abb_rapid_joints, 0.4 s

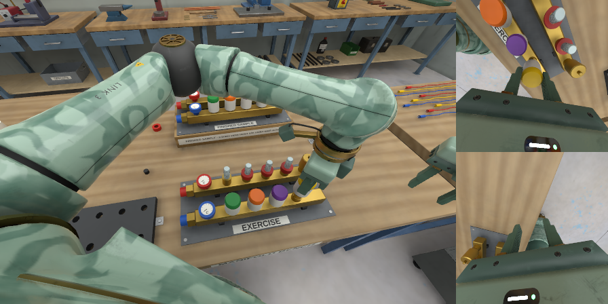R joints 99 57 -93 99 -123 108 33, 487 -314 1023, 0 0 -100, -42 -91 0, 45. L joints 100 3 -94 94 126 -105 23, 400 -56 1020, 1 1 -100, 98 -20 1, 39. Torso joints 348. Base. Head 24 50. Camera 133 31 1380, 59 26 -77, 40 -92 0
T_ROB_R: MoveAbsJ [99.5,56.9,-93.3,99.4,-122.8,107.8,32.8], vmax, fine, tool0;
T_ROB_R: g_MoveTo 44.7;
T_ROB_L: MoveAbsJ [100.2,3.0,-93.7,94.3,126.0,-105.3,22.7], vmax, fine, tool0;
T_ROB_L: g_MoveTo 38.7;
Set_torso [347.9];
Set_base [0.0,0.0,0.0];
Set_head [23.7,49.9];

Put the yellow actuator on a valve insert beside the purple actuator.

T_ROB_L: MoveAbsJ [97.4,2.7,-94.8,93.5,122.5,-103.9,21.7], vmax, fine, tool0;
T_ROB_L: g_MoveTo 29.7;
Set_base [0.1,0.0,0.0];
